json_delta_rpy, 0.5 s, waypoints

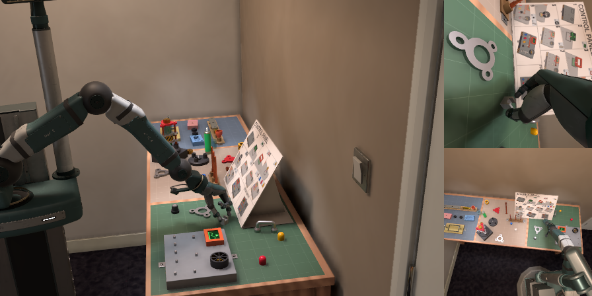R 108 664 33, 41 22 -89, -48 88 0, 18, tips 15 24 125, 15 69 126, 6 43 74. Base. Camera 1519 180 867, -88 30 -36, 34 94 -4

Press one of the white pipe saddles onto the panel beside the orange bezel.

{"arm": {"position": {"x": 0.0, "y": 0.0, "z": -10.1}, "rotation": {"roll": 0.1, "pitch": 0.1, "yaw": 0.2}, "grip": 0.18, "thumb": {"thumb_x": 0.2, "thumb_y": 0.0, "thumb_z": 0.0}, "index": {"index_x": -0.1, "index_y": -0.1, "index_z": 0.0}, "middle": {"middle_x": 0.0, "middle_y": 0.1, "middle_z": 0.2}}}
